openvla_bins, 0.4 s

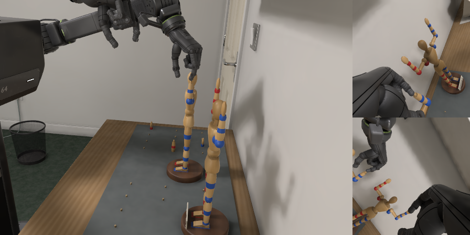R -105 -159 593, 27 95 11, 96 -27 -6, 18, tips 13 18 105, 13 61 105, 5 36 62, -9 34 55, -18 33 50. L 22 -111 765, -5 93 37, -80 -26 54, 17, tips 13 -18 105, 13 -60 105, 5 -36 62, -9 -34 55, -18 -32 50. Base. Camera 538, 6 -92 -38

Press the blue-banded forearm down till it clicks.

128 128 128 128 128 128 58 128 128 128 128 128 128 128 128 128 128 128 128 128 128 128 128 132 128 128 128 128 55 128 128 128 128 128 128 128 128 128 128 128 128 128 128 128 128 128 128
